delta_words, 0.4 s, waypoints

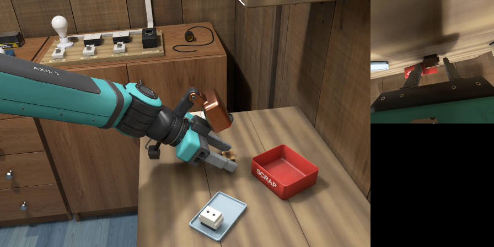R 60 464 574, 79 61 7, -9 0 100, 54. Camera 1290, -3 55 84, 100 6 0

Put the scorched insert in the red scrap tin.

R right 1 close 30
